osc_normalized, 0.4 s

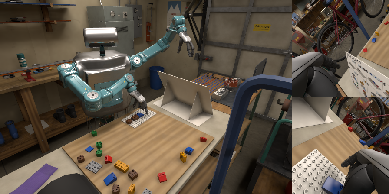R 338 137 63, 0 0 -100, 95 30 0, 71, tips 15 -12 123, 17 103 125, 5 43 76. L 347 478 408, 0 0 -100, -100 0 0, 96, tips 15 12 123, 21 -106 124, 4 -106 125. Base. Camera 1198 -352 657, -76 47 -45, 52 85 1

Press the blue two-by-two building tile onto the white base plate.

[0.024, -0.052, 0.009, 0.013, -0.004, 0.070, -0.48, 0.003, 0.009, 0.001, -0.008, -0.003, 0.001, -0.001, -0.009, 0.003, 0.000, 0.000, 0.000, 0.000, 0.000, 0.000, -1.00, 0.000, 0.000, 0.000, 0.000, 0.000, 0.000, 0.000, 0.000, 0.000, 0.000, 0.000, 0.000]
